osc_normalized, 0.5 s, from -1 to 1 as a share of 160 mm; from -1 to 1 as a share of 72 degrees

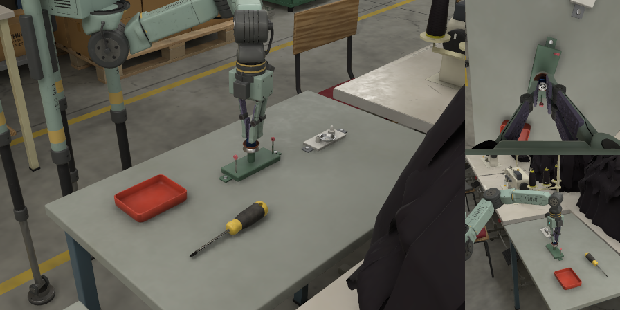R 730 -167 93, 0 0 -100, 99 -13 0, 13. Base. Camera 1233 -1251 725, -39 77 -50, 90 44 -2

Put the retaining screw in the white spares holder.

[-0.002, 0.001, 0.029, 0.000, 0.001, 0.010, 0.87, 0.000, 0.000, 0.000]
